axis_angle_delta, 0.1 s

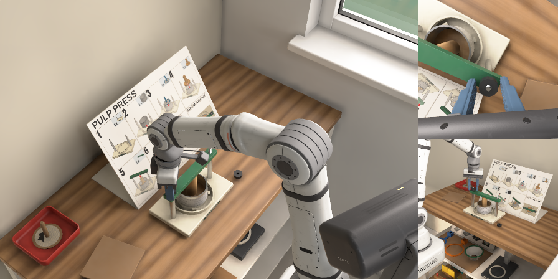R 502 -4 948, -1 0 -100, -55 84 0, 35. Base. Camera -70 598 2061, 40 -54 -74, -80 -60 1

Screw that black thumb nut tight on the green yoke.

position: 0.0 0.0 0.0; rotation: 0.01 0.01 1.00 29.5
base: 0.0 0.0 0.0
